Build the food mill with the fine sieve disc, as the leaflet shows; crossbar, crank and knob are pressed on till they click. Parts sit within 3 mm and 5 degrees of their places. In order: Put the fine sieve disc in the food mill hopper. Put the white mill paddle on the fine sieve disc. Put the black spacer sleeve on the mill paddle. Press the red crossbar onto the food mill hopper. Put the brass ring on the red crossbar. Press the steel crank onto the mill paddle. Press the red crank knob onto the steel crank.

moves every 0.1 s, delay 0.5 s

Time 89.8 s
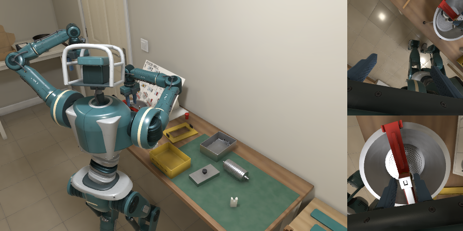C534 R436716601500600500572500570035e499662560 L376655587500600500593500463110e314629556

R523482501501502500500
R539491503502504500500
R549499504504508500500
R553505505505512500500
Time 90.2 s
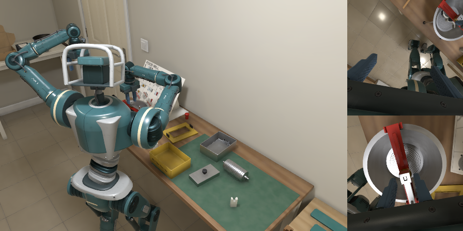C534 R437708602500600500572500570035e499659560 L376655587500600500593500463110e314629556

R554509506506515501500
R555511508508517501500
R554513508508517501500
R553514509508517502500
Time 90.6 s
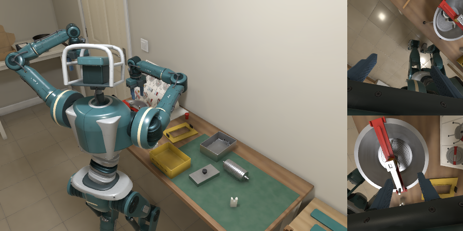C534 R449703602500600502575498566051e506657556 L376655587500600500593500463110e314629556

R553517510508518502500
R552519511508517503500
R550520512508517504500
R550522513508517504500e518513478
